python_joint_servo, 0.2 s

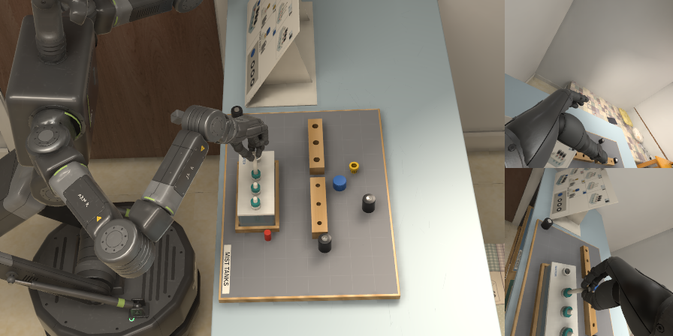R joints 100 60 -73 119 84 -68 2, 487 -183 168, 21 -12 -97, 57 82 2, 1, tips 15 39 124, 24 54 125, 6 55 125, -10 43 56, -22 41 51. L joints 76 35 -5 97 73 -82 77, 573 214 415, 20 -95 -24, -97 -22 5, 96, tips 15 12 123, 21 -106 124, 4 -106 125, -13 -107 122, -28 -104 102. Torso joints 193. Base. Camera 558 -1422 1637, -4 63 -77, 100 -2 -7
right.servo_j([1.744, 1.042, -1.277, 2.070, 1.463, -1.184, 0.027])
right.gripper.move(0.001)
right.move_thumb(0.015, 0.039, 0.124)
right.move_index(0.024, 0.054, 0.125)
right.move_middle(0.006, 0.055, 0.125)
right.move_ring(-0.010, 0.043, 0.056)
right.move_little(-0.022, 0.041, 0.051)
left.servo_j([1.318, 0.610, -0.085, 1.686, 1.270, -1.437, 1.345])
left.gripper.move(0.096)
left.move_thumb(0.015, 0.012, 0.123)
left.move_index(0.021, -0.106, 0.124)
left.move_middle(0.004, -0.106, 0.125)
left.move_ring(-0.013, -0.107, 0.122)
left.move_little(-0.028, -0.104, 0.102)
torso.move(0.193)
base.move(0.000, 0.000, 0.000)

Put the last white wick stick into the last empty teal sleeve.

right.servo_j([1.697, 1.055, -1.293, 2.090, 1.414, -1.144, 0.033])
right.gripper.move(0.000)
right.move_thumb(0.015, 0.048, 0.121)
right.move_index(0.022, 0.049, 0.123)
right.move_middle(0.006, 0.050, 0.123)
right.move_ring(-0.011, 0.043, 0.056)
